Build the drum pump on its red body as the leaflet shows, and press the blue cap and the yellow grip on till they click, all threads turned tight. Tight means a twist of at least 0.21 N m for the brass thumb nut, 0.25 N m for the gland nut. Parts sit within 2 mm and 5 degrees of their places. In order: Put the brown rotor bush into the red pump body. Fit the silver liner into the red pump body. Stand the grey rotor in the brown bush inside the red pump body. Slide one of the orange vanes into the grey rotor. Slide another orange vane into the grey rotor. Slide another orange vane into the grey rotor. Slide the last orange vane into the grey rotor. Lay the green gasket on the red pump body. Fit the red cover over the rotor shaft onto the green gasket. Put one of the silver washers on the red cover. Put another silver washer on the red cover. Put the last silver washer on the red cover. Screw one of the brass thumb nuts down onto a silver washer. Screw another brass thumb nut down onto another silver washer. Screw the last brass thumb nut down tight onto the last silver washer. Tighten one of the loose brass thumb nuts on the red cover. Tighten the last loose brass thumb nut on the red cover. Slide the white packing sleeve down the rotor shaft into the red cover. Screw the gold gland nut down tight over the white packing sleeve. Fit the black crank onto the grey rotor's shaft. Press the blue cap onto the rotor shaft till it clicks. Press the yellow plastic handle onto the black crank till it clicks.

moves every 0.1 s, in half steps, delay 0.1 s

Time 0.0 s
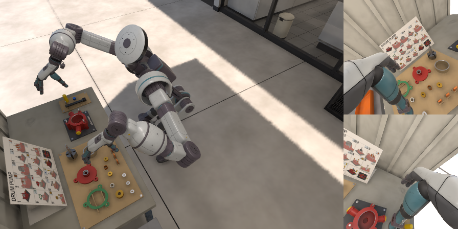C548 R317727508500600500407501463119t521486652i530630654m506630655e321702628 L407742401499600500593501536119t521514652i530370654m506370654e516764412

hold
B499500502
B497502508
B495503517
B492505526
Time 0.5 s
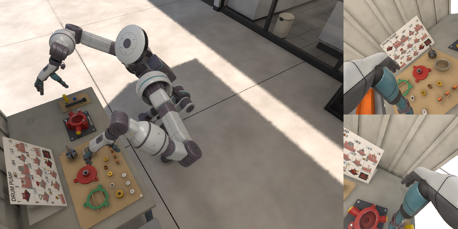C548 R318727505501600500408501462119t521486652i530630654m506630655e321702626 L410742400500600499593501538119t521514652i530370654m506370654e519764412

B489506533
B486508540
B484509548
B482510555
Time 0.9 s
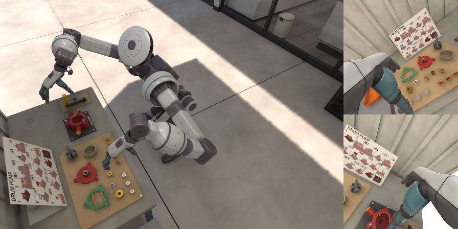C548 R333727488501600500412501452119t521486652i530630654m506630655e323702611 L436742393499600500588501548119t521514652i530370654m506370654e540764416

B480511561
B478512566
B476512570
B475513574
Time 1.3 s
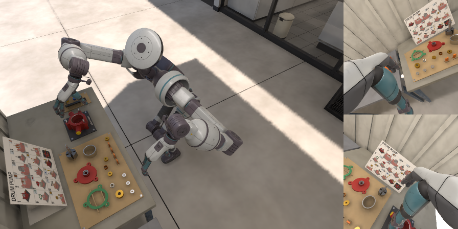C548 R364727461501600501423501436119t521486652i530630654m506630655e330702581 L483742388499600500577501564119t521514652i530370654m506370654e578764430

B474513578
B473514580
B473514581
B473514582
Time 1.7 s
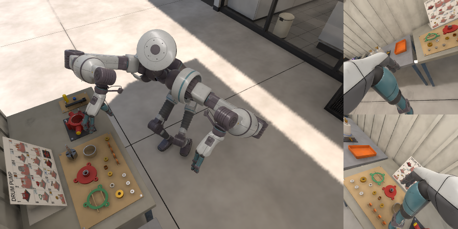C548 R408727438500600501440501420119t521486652i530630654m506630655e346702547 L541742395499600499560501580119t521514652i530370654m506370654e623764458

B473514582
B473514580
B473514577
B475513575
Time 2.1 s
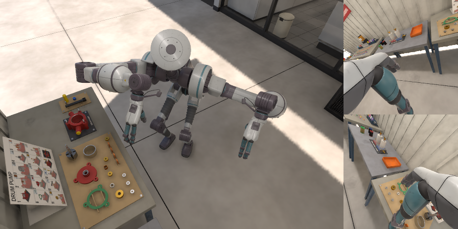C548 R459727425500600501462501408119t521486652i530630654m506630655e372702515 L598742416499600499538501592119t521514652i530370654m506370654e662764498

B476512571
B478511567
B480511561
B482510556
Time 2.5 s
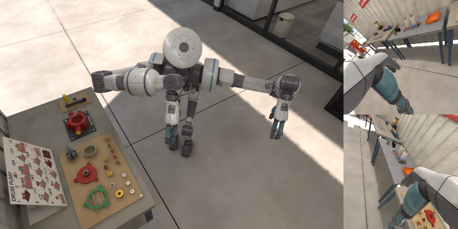C548 R503727425500600501482501402119t521486652i530630654m506630655e400702494 L642742446499600499518501598119t521514652i530370654m506370654e687764540

B484509549
B486508542
B488507534
B491505527
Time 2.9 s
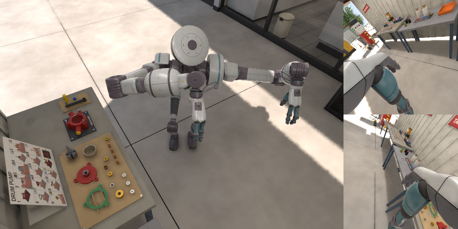C548 R533727430499600501497501400119t521486652i530630654m506630655e422702482 L667742470500600499503501600119t521514652i530370654m506370654e699764572

B494503519
B497502510
hold
hold
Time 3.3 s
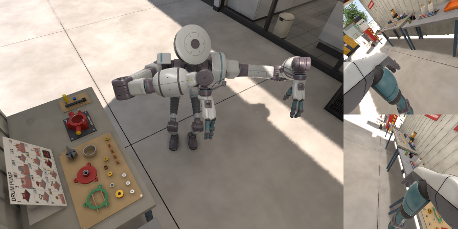C548 R543726432499600500501500400119t521486652i530630654m506630655e432702479 L674742479500600499499501600119t521514652i530370654m506370654e702764586

hold
hold
hold
hold
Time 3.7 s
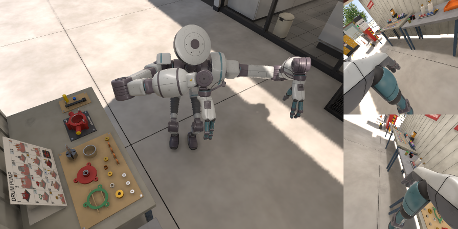C548 R542727432500600501501501400119t521486652i530630654m506630655e431702479 L674742479500600499499501600119t521514652i530370654m506370654e703764585

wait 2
Rm500499500
Ri498500500m500485501
Ri495500500m500447484
Ri493500499m502430455
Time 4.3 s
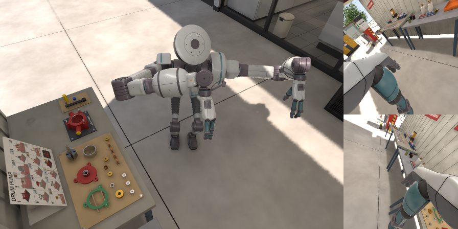C548 R543727432500600501501501400119t521486652i530630654m506627655e431702479 L674742479500600499499501600119t521514652i530370654m506370654e703764585

Ri494500499m503444445
Rm502475458
Rm501494482
Rm500498492
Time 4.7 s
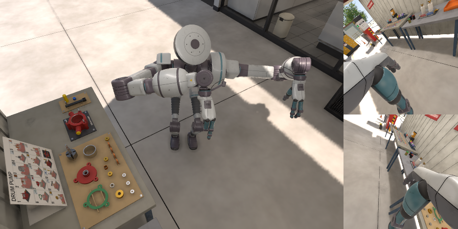C548 R543727432500600501501501400086t521486652i522629653m508556602e431702479 L674742479500600499499501600119t521514652i530370654m506370654e703764585

Rm500500495
hold
hold
hold
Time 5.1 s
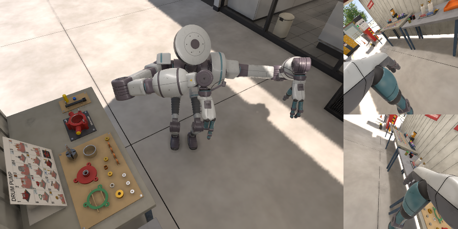C548 R543727432500600501501501400085t521486652i522629653m508554594e432702479 L674742479500600499499501600119t521514652i530370654m506370654e703764585

R478510498500502500500t500503501i499490502
R454520494500506500500t500506501i499486502
R427532490500510500500t500509501i500485501
R409542489500512500500t500511500i500488500e426530528
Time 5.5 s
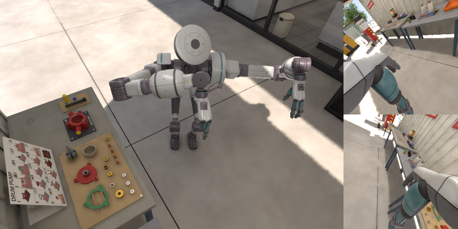C548 R536729431500600500498500400076t522490653i521618654m508555593e427704480 L674742479500600499499501600119t521514652i530370654m506370654e703764585

R400546490500512500500t500511500i500489500e421530536
R402542490498512502500t500511500i500489500e425532536
R405542488498514502500t500511500i500489500e429536537
R403544488500514500500t500511500i500489500e430536541
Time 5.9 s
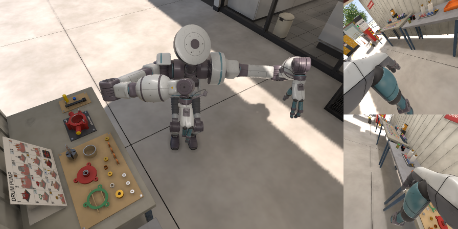C548 R515739429500600499489499401055t522504653i521604654m508555593e411711487 L674742479500600499499501600119t521514652i530370654m506370654e703764585

R403544488500512500500t499511500i500489500e434536544
R403544488500512502500t500511500i501489500e436534546
R403546488500514502500t500511500i501489500e440536547
R403542488500514500500t500510500i500496500e443534549
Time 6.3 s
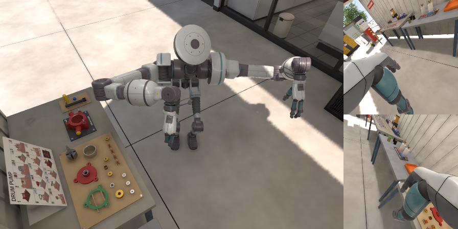C548 R493749426499600499479499402035t521517653i522591654m508554593e396719497 L674742479500600499499501600119t521514652i530370654m506370654e703764585

R403546488500512500500t500510500i500496500e445538552
R403542488498512502500t500510500i500497500e451530553
R402544490500514502500t501502500i501495500m500500499e455530551
R403544488500514502500t502516496i503480495m500500497e455532553
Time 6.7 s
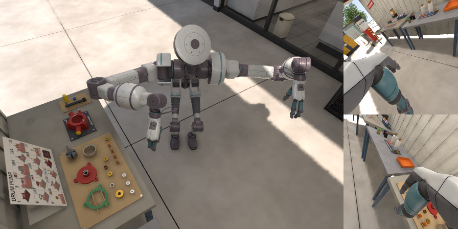C548 R471758423499600498470498405021t521529653i523586655m508554593e384727508 L674742479500600499499501600119t521514652i530370654m506370654e703764585

R403546488500512500500t500501500i500499500m501500500e459532554
R403542488498512500500t500501500i500501500m500500501e463528555
R403544488498514502500t500512498i501492498m500500499e465526553
R402544490498514502500t499499501i499504501m500500501e469524550
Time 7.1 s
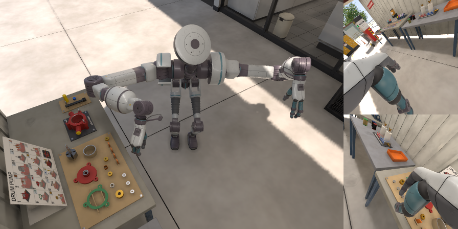C548 R450768421499600498460498408014t522533653i523580654m509554593e375733520 L674742479500600499499501600119t521514652i530370654m506370654e703764585

R405542488498512502500e476524547
R403544488500512502500e474524548
R403544488498514500500e478520545
R402544490498514500500e483518540
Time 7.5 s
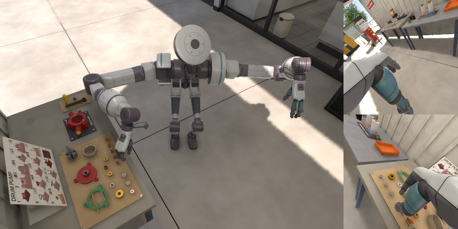C548 R428778418498600498452497413015t521533653i523583655m509554593e369739531 L674742479500600499499501600119t521514652i530370654m506370654e703764585

R402542490498514502500i500501500e483516540
R405544488498512502500
R409544489500512502500
R414538490500512500500
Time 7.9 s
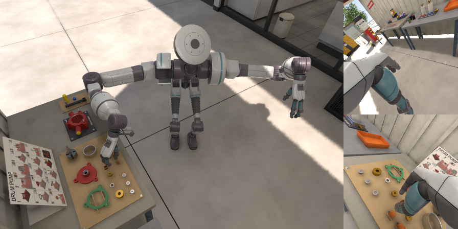C548 R407788416498600497443496418016t521533653i523584655m509554593e365742539 L674742479500600499499501600119t521514652i530370654m506370654e703764585

R437528492498508500500
R458518495498506502500
R482508499
hold
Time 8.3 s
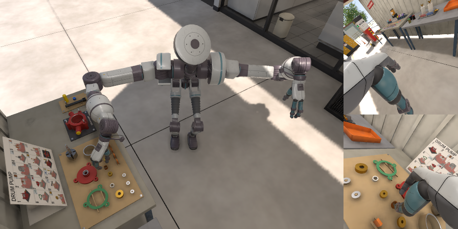C548 R395793414498600497438496421016t521533653i523584655m509554593e364745543 L674742479500600499499501600119t521514652i530370654m506370654e703764585

hold
R500500500
hold
R502506500
R505518505
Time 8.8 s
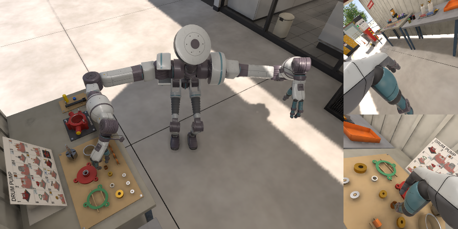C548 R394793414497600497438496421016t521533653i523584655m509554593e364745543 L674742479500600499499501600119t521514652i530370654m506370654e703764585

R505530507
R503534505
R502532500
R502526500
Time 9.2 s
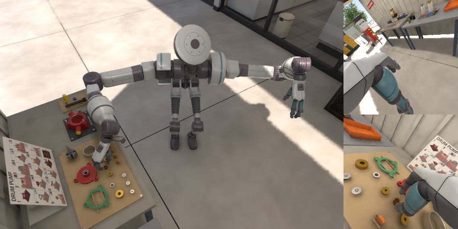C548 R395799415497600497438496421016t521533653i523584655m509554593e363746544 L674742479500600499499501600119t521514652i530370654m506370654e703764585

R502518500e500498500
Re500496500
R500500500
hold
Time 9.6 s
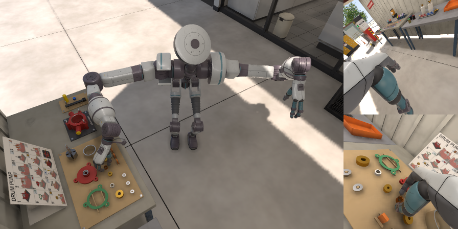C548 R396803415497600497438495421016t521533653i523584655m509554593e363746544 L674742479500600499499501600119t521514652i530370654m506370654e703763585

hold
Rt500504500i500497500
Rt500506500i500496500
Ri500496500
Rt500505500i500495500
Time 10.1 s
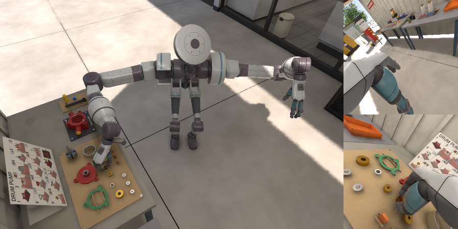C548 R396803415497600497438496421011t521537653i523581655m509554593e363747544 L674742479500600499499501600119t521514652i530370654m506370654e703764585

Rt500505500i500495500
Rt501500500i500499500
Rt501503499i501497499m500500498
Rt501507498i501494498m500499496
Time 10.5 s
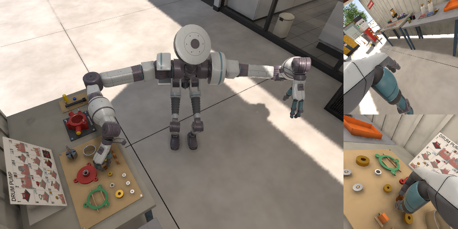C548 R396803415497600497438496421008t521538654i523579655m509554593e363747544 L674742479500600499499501600119t521514652i530370654m506370654e703764585

R498488502
R495466507t501508498i501493498m500500496
R479452527m500500496
R459452554m500500496
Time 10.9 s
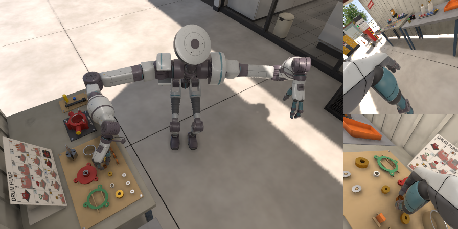C548 R395798417497600497439496421006t521540653i524578655m509554589e363746545 L674742479500600499499501600119t521514652i530370654m506370654e703764585

R441460575t500507498m500500496
R436468583
R436470583m500500496
R438472583
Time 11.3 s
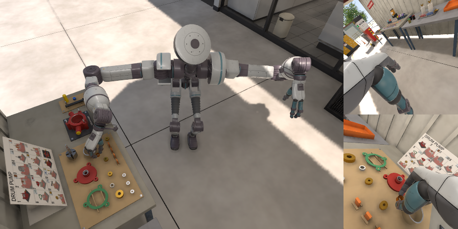C548 R382790433497600496438495421006t521540653i524578655m509554584e359746562 L674742479500600499499501600119t521514652i530370654m506370654e703764585

R438472583m500500496e493510594
R436472583e497514593
R436470583e501516589
R436470583t502507499m500502498e506516586
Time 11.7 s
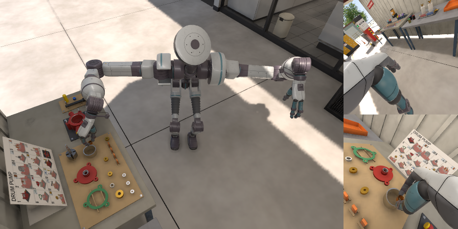C548 R368783451497600496438495421006t521540653i524578655m509554580e358748583 L674742479500600499499501600119t521514652i530370654m506370654e703764585

R436474583e511516583
R436472583e513516579
R436474583e516518578
R436478583e518518574
